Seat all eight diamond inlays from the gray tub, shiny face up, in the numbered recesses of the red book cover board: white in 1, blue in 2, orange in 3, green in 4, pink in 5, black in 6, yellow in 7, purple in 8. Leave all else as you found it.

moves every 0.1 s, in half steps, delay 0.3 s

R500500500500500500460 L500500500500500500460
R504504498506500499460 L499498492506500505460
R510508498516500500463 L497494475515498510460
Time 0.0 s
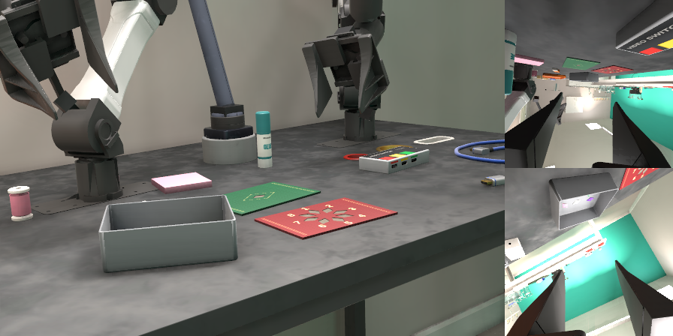C512 R451517432559546434580474554075 L533534512455544422583490446075

R518516494530500501500 L494486447529496518460
R527522488544502502500 L492478417542492528472
R534528486552504506500 L496480397551490536500
R537532486555506511500 L499492389552488537500
R540534488555506518500 L505506388554488538500
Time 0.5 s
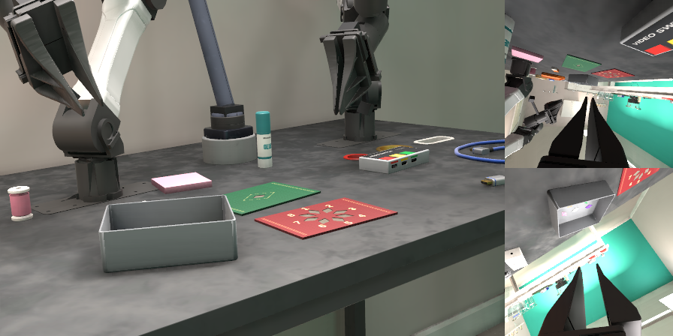C512 R453519432559554440580467550022 L532532505452550427585503447000

R542536485552506524500 L510516388554486538500
R542536485549508529500 L515524389554484538500
R541536484542508534500 L513530390552484537500
R541534484537508540500 L515538394554482538500
R541534481532506543500 L519546400556480539500
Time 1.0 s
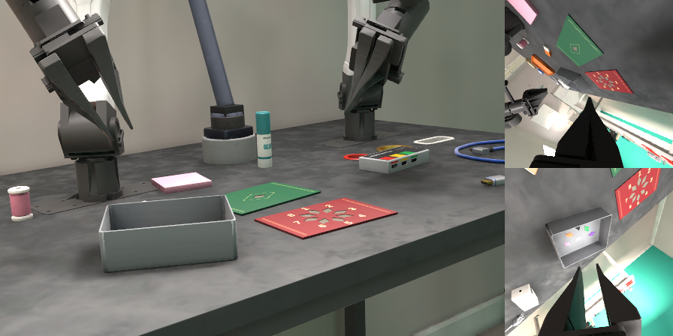C512 R462527428548581467587460529022 L532531479442560445581546465000

R538534482528504545500 L520552411556480539500
R534534483521504545500 L519554425554480538500
R526528487516502538500 L513548449546484532500
R517520491510500526500 L508538471535488523500
R509510495506500515500 L503524490523492513500
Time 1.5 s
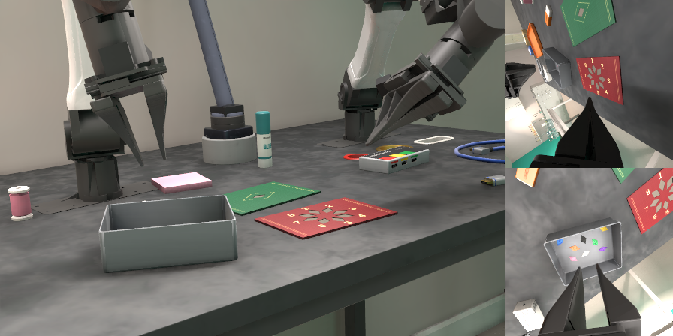C512 R471535423517598489598485515022 L536539454430560460565576501000

L501510496
R501502498500500503500
hold
R500502500500500500497
R502502497500492500500 L499514502
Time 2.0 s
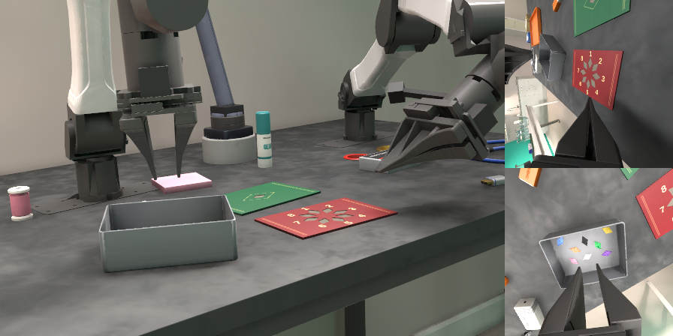C512 R474538422501600495599500514022 L537545449425558467554581522000

R505500491499476502500 L496528502502500504500
R504504483499454502500 L496542502
R503512477498428503500 L494544501501498506500
R503526480498410503500 L496538499
R504538488496402502500 L497532500
